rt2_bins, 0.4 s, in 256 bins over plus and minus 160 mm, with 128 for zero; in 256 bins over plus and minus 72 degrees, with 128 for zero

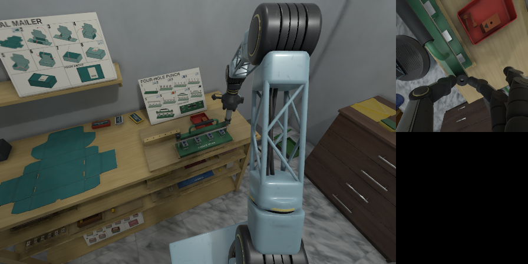R 727 -182 955, 1 0 -100, 90 -44 0, 22, tips 0 -24 176, 30 99 174, 0 22 178, -30 96 176. Camera 19 183 1635, 68 -18 -71, -25 -97 0

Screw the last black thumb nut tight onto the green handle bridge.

0 128 127 127 128 128 56 243 128 128 128 128 125 129 128 128 128 128 128 128
